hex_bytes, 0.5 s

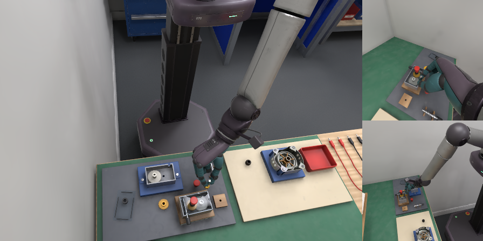R 137 661 228, 14 87 -46, -96 0 -30, 0, tips 15 38 124, 16 56 126, 7 44 65, -10 42 58, -21 42 52. Camera 803, 7 83 55, 100 -9 0

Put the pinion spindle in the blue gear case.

5CCAAC75496C806559FFF800800800800800800800800800800800800800800800
